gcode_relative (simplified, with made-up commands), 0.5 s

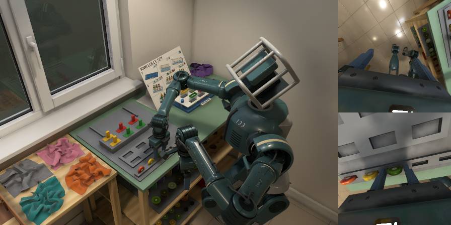R 446 -133 40, 0 1 -100, -71 -71 0, 49. L 363 206 249, 0 0 -100, 0 -100 0, 110. Base. Camera 485 976 1136, -6 -80 -60, -100 7 0

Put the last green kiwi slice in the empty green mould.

T1 G91 G1 X0.2 Y0.2 Z-1.6 A0.0 B0.0 C0.0 S42.6
